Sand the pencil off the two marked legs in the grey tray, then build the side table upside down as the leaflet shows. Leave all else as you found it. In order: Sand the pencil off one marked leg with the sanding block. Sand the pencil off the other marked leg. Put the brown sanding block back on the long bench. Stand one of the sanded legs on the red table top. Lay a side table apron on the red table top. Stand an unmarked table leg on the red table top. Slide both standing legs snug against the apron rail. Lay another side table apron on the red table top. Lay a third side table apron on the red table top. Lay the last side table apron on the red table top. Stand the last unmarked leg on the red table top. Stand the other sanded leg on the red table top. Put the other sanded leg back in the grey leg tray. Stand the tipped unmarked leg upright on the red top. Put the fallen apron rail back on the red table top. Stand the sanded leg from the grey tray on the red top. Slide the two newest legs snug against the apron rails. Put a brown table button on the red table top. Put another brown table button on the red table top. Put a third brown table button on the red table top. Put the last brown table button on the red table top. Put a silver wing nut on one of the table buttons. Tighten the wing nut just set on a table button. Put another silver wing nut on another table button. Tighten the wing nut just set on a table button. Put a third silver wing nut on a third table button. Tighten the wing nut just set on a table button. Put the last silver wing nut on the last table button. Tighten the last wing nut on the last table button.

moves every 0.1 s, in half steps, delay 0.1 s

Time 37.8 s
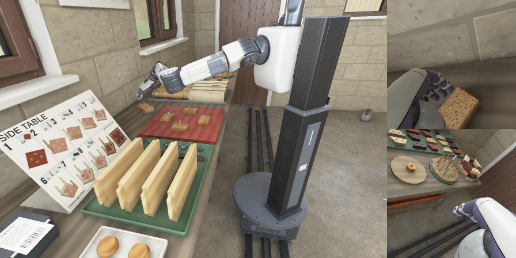C528 R641554651500600500460500592096t515488623i521606624m504606625r487607622l472604602e712552598 L427607571500596528599496515074t515498625i521409626m504408625r488408622l473408608e478560483

L538496536502540497500
L540496540504540498500
L543496543505540496500
L545496547505542496500
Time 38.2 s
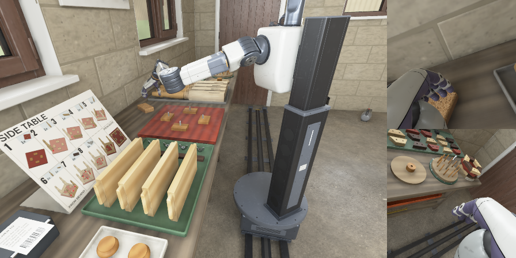C528 R641554651500600500460500592096t515488623i521606624m504606625r487607622l472604602e712552598 L434606579510596528599494487074t515498625i521409626m504408625r488408622l473408608e478559481

L548494549504542495500
L547494551502540497500
L547494551504538498500
L538494542504530498500
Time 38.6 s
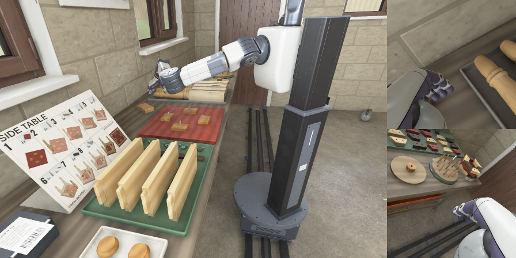C528 R641554651500600500460500592096t515488623i521606624m504606625r487607622l472604602e712552598 L444605588519595526592492461074t515498625i521409626m504408625r488408622l473408608e479561484

L527496531504522498500
L513498515501512498500
hold
hold
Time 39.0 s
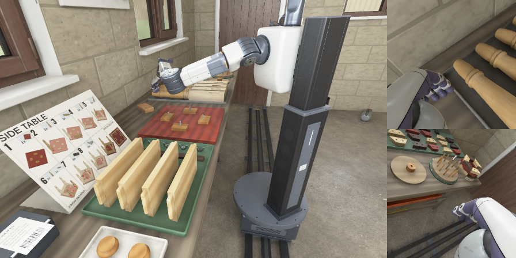C528 R641554651500600500460500592096t515488623i521606624m504606625r487607622l472604602e712552598 L449605593524594525585492449074t515498625i521409626m504408625r488408622l473408608e479562488

hold
B497503499
B487510496
B474520493
B464528491
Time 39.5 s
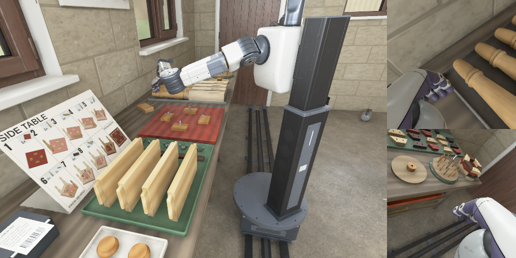C528 R641555650500600500460500592096t515488623i521606624m504606625r487607622l472604602e712552595 L449605592524594524585492448074t515498625i521409626m504408625r488408622l473408608e479562486

B461530490
B465527491
B475518494
hold
